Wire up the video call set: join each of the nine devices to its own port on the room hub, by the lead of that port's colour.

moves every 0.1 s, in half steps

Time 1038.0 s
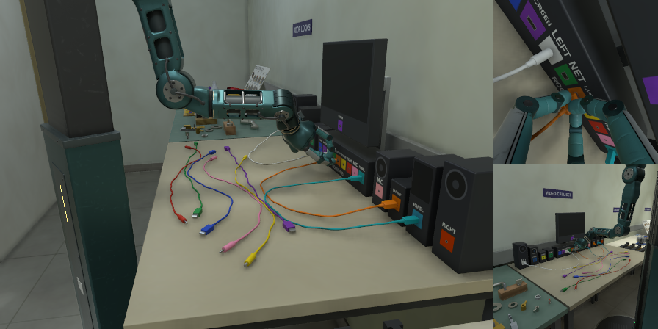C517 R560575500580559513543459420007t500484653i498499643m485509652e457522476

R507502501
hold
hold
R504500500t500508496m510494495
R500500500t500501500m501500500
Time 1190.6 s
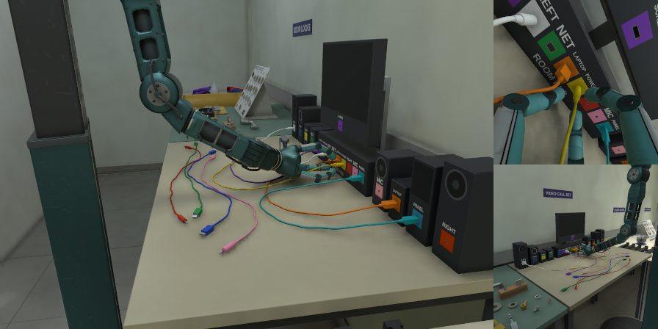C517 R557578490599514510516450415031t500474652i520511653m481511652e450522467

Rt500503500
Rt500503500
hold
Rt500502500
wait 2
R496492500t500503500i496498500m503498501
R490478498t500504499i494497498m504498499
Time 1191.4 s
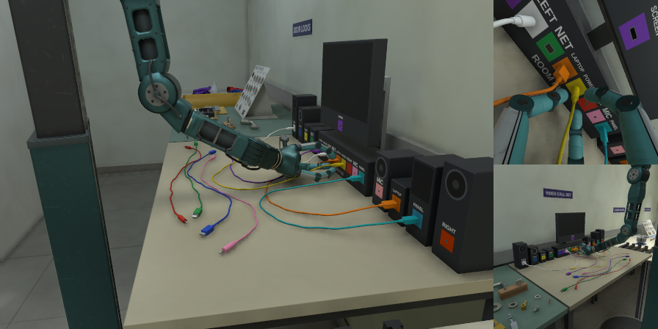C517 R556577490599514510516450415027t500479652i519511653m481511652e449522467

R481464498t500502500i498499499m501499500
R473456500500498500500t500502499i497498498m503498498
R459468516497488504500t500507497i491495496m509495496
R451484536495478507500t500501500i499500500m501499500
R444498548494472510500t500504499i495497498m505497498
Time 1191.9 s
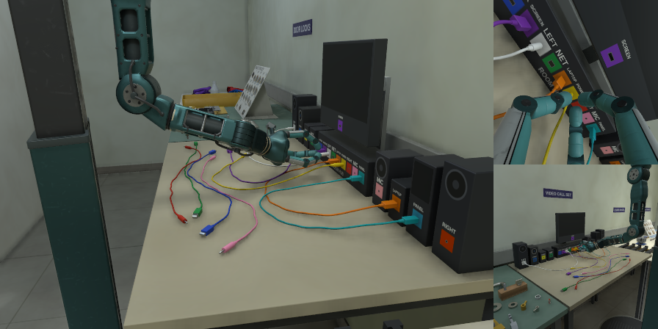C517 R546569495596518520526449418012t500485651i512507650m487507650e437522466

R439504553493468513500t500496502i505503503m496503503
R438508554491466513500
R440506555491466513500
R440506555491466513500
R441506557491466513500
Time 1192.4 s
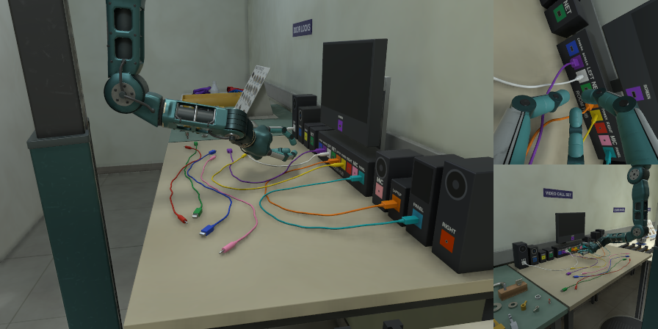C517 R530570509583532545555448435020t500482652i516509653m484509653e430521465

R440508555493466513500
R440506555493466513500
R439504553491466513500
R438504554490466512500
R435506553490466512500
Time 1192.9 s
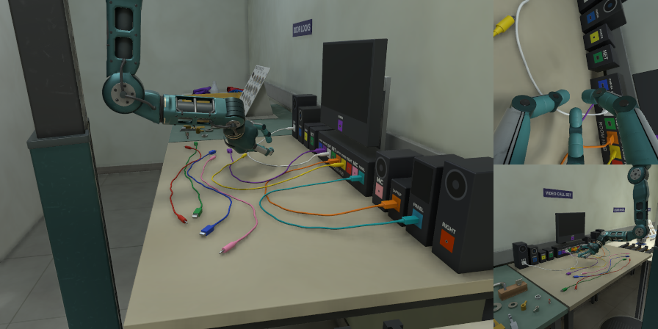C517 R513571524562545564577451459020t500481652i516509653m484509653e429521463

R432510552491466513500
R434512551491468513500
R435516549490470512500
R443518542492472511500
R451520536494476510500
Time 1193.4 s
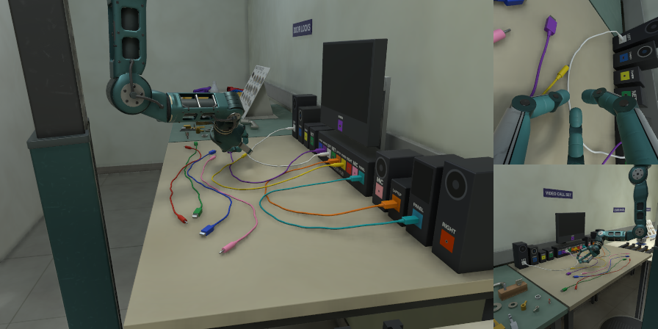C517 R495575537538556573589457486020t500481652i516509653m484509653e432521461

R464516527495482507500
R473512518496488504500
R487508509499492503500
R495504503
R500502500500500500500
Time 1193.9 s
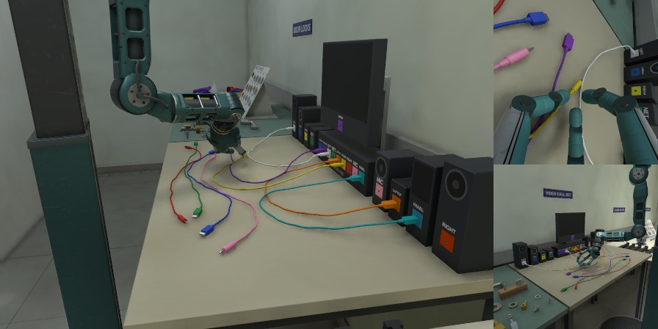C517 R490577540531559575591460494020t500481652i516509653m484509653e435522461

hold
hold
R506506512
R514510527
R519514537
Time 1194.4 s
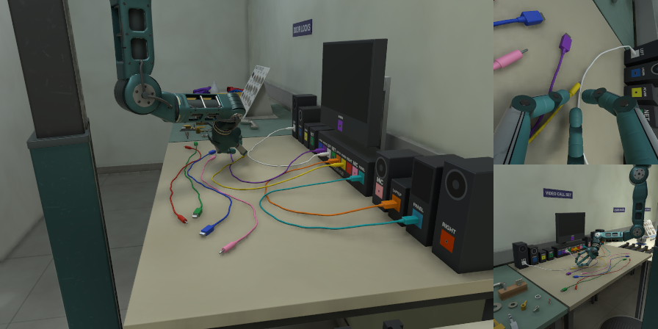C517 R492578543531559575591459494020t500481652i516509653m484509653e437522462

R521518537
R517522534
R513524525
R505524515
R504520507
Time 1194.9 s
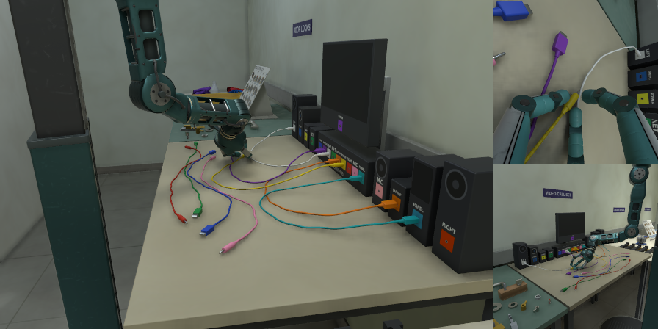C517 R495584550531559575591460494020t500482652i516509653m484509653e444522467

hold
hold
Rt500505501i496498500m504498500
Rt500509498m508495496
R500506500
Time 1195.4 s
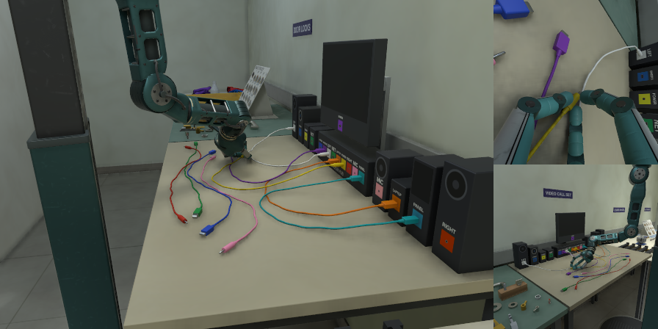C517 R496584550531559575591460494011t500488652i513507653m488507651e444522468

Rt500503499m504497497
Rm502498499
Rm502498499
Rm503498498
hold
hold
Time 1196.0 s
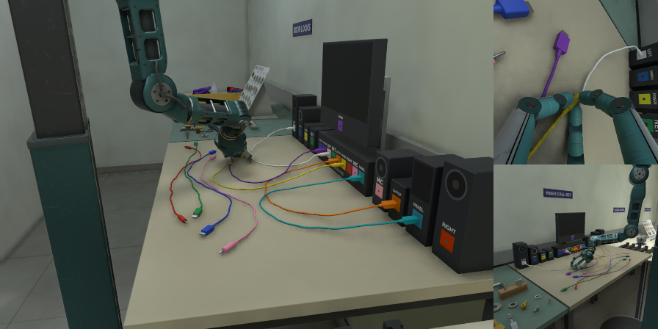C517 R495584550531559575591460494010t500488652i512507653m488507651e444522468

R498492496m502498499
R499482494
R503482496500508500500t500503499
R508490503502514499500
R513496507502520499500t500501500
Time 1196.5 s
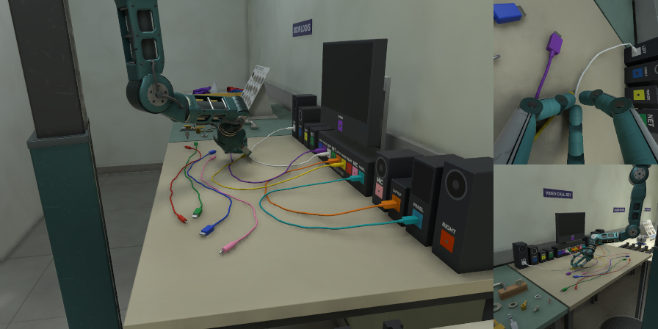C517 R496581550535559573591459489006t500491651i512507653m490506650e442522466

R516500510500524500500
R519502511500524500500
R519502511500524500500
R518502509500524500500
R516500510500524500500
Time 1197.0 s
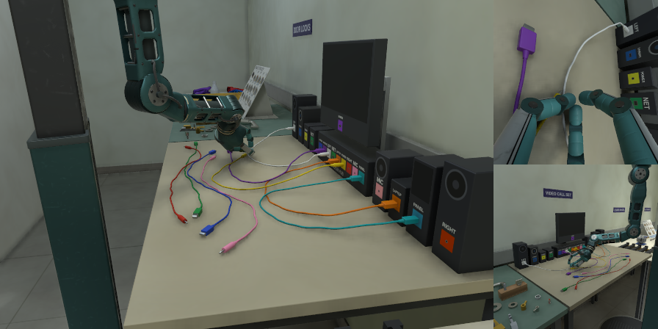C517 R501581552550559564586459470006t500491651i512507653m490506650e442522466

R517500512500524500500
R519502511502524499500
R519502511502524499500
R516502510500524500500
R516502510498526501500
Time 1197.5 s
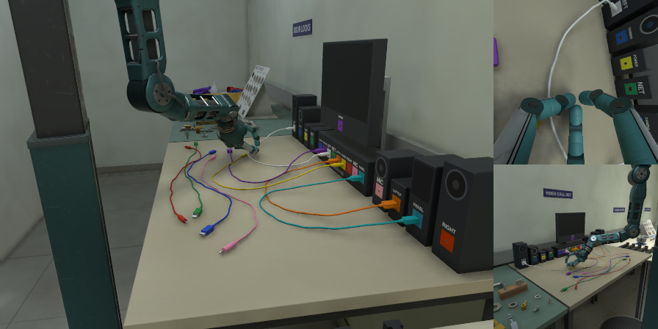C517 R506580554562558553578459453006t500491651i512507653m490506650e443522467

R518504509500526500500
R519502511500524500500
R517502512500522500500
R513502509500520500500
R513502507500516500500
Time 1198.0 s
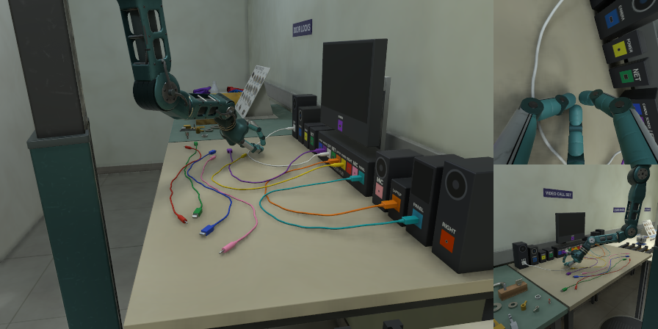C517 R511580557572559537565459436006t500491651i512507653m490506650e446522471

R509506504500512500500
R506510504500508500500
R506512504500506500500
R506512504500506500500
R506512504500508500500
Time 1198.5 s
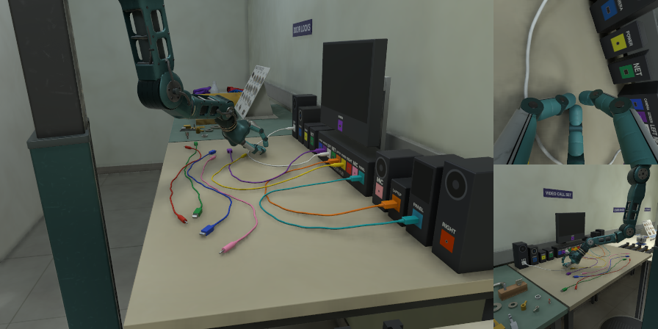C517 R513582558575559531560459431006t500491651i512507653m490506650e448522474

R504512503500508500500
hold
R501504502
hold
hold
Rt500493501i502501500m496502502
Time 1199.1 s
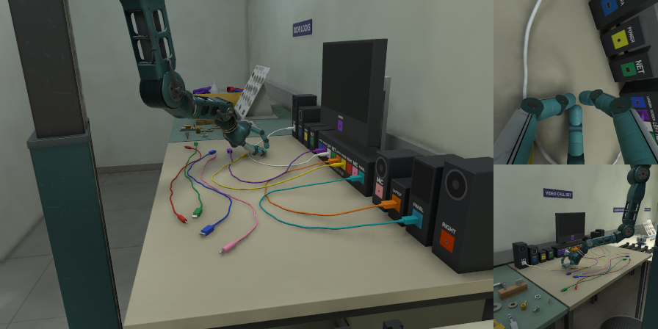C517 R514584558576559528557459429006t500491651i512507653m490506650e448522476

Rt500488501i506504500m492505502
hold
Rm495503501
hold
Rt500498501
hold
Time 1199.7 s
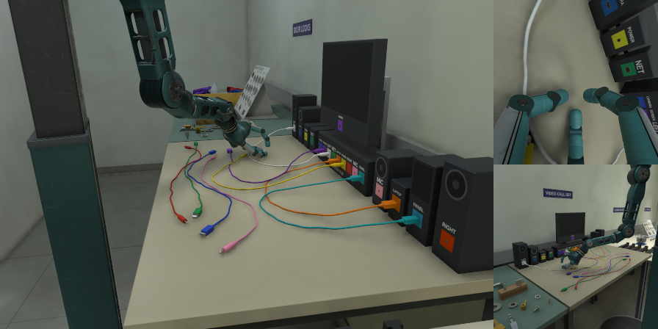C517 R514583558576558528557459429024t500480652i518510653m482510652e448522476

Rt500498501
R500502500
R500494500499500503500t500497501
R500486500498500505500
R503482501496500511500t500499500
R504486503494500519500t500501500
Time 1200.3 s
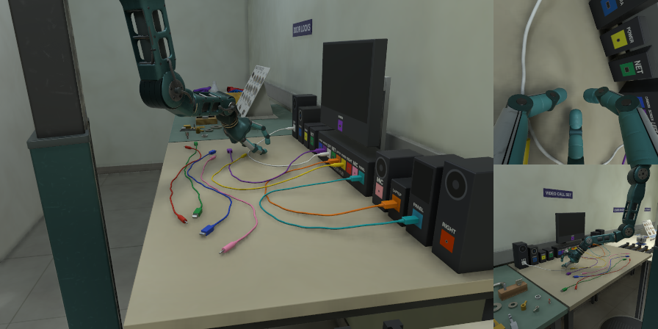C517 R514581558574562527559461430026t500477653i518510653m482510652e448522476

R504488504491502527500
R502488504488502530500
R502488504489500532500
R504490503488500533500
R503494501488500533500
